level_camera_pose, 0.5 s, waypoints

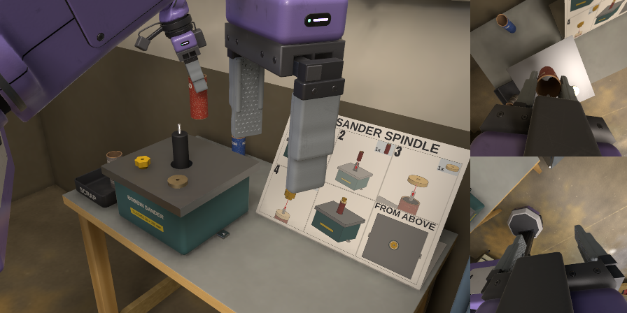R 32 147 307, 0 100 0, 39 0 -92, 94. L -84 284 931, 30 95 7, 23 0 -97, 41. Base. Camera 624, 0 46 89, 100 -1 0
R508537327500600500539500408094 L479571483530595507523500403041 B500500500

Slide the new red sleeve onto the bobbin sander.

L468574470529595507521500402038
